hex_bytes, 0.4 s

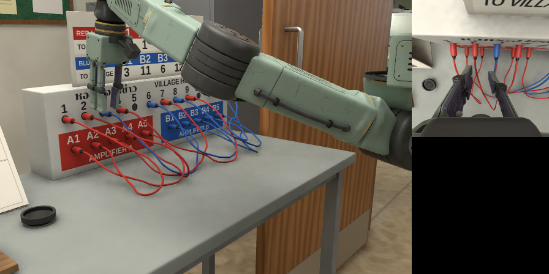R -221 149 906, -14 99 10, 63 1 78, 33. Base. Camera 324, 0 25 97, 100 1 0

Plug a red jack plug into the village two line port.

4369C86127FE9A2826484800800800
